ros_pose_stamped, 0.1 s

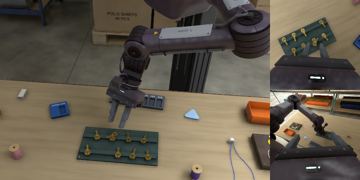R 316 71 438, 13 87 -48, 99 -15 -1, 110. L 467 306 68, 46 20 -87, 41 -91 0, 32. Camera 731 848 721, -39 -65 -65, -86 51 2
right_pose: {position: {x: 0.3159, y: 0.0713, z: 0.4375}, orientation: {x: -0.654, y: -0.557, z: -0.387, w: 0.335}}
right_gripper: {position: 0.1100}
left_pose: {position: {x: 0.4675, y: 0.3062, z: 0.0680}, orientation: {x: -0.945, y: -0.200, z: -0.253, w: 0.055}}
left_gripper: {position: 0.0324}

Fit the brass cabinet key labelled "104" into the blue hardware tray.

right_pose: {position: {x: 0.3163, y: 0.0714, z: 0.4374}, orientation: {x: -0.654, y: -0.557, z: -0.387, w: 0.335}}
left_pose: {position: {x: 0.4791, y: 0.3126, z: 0.0510}, orientation: {x: -0.945, y: -0.199, z: -0.253, w: 0.054}}
left_gripper: {position: 0.0328}
